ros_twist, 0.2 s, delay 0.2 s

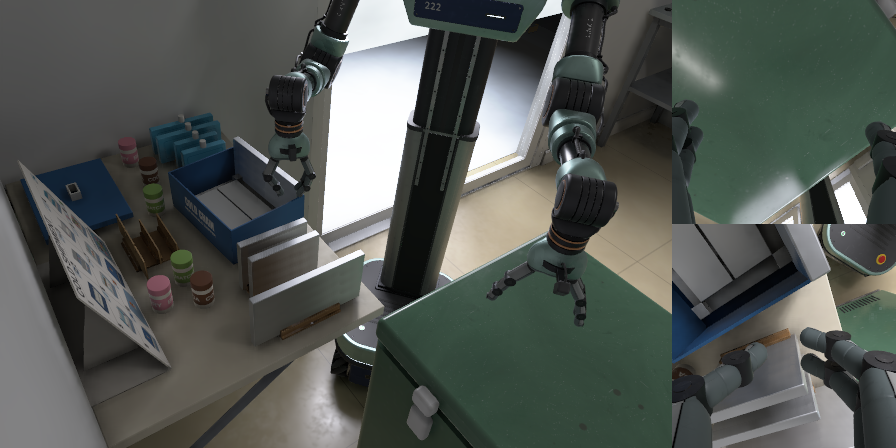R 424 -302 1026, 5 4 -100, -50 86 1, 26, tips 0 -22 145, 12 21 146, -12 21 146. L 656 235 1087, 0 0 -100, 0 -100 0, 126, tips 0 75 145, 12 -74 147, -12 -74 147. Base. Camera 1374 20 1806, -73 -16 -66, -27 96 7

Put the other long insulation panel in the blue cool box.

right_twist: {linear: {x: 0.186, y: 0.102, z: -0.002}, angular: {x: 0.01, y: -0.10, z: -1.10}}
right_gripper: {position: 0.026}
right_thumb: {thumb_x: 0.000, thumb_y: 0.000, thumb_z: 0.000}
right_index: {index_x: 0.000, index_y: 0.000, index_z: 0.000}
right_middle: {middle_x: 0.000, middle_y: 0.000, middle_z: 0.000}
left_twist: {linear: {x: 0.002, y: 0.005, z: -0.002}, angular: {x: 0.00, y: 0.00, z: 0.00}}
left_gripper: {position: 0.126}
left_thumb: {thumb_x: 0.000, thumb_y: 0.000, thumb_z: 0.000}
left_index: {index_x: 0.000, index_y: 0.000, index_z: 0.000}
left_middle: {middle_x: 0.000, middle_y: 0.000, middle_z: 0.000}
cmd_vel: {linear: {x: 0.000, y: 0.000}, angular: {z: 0.00}}
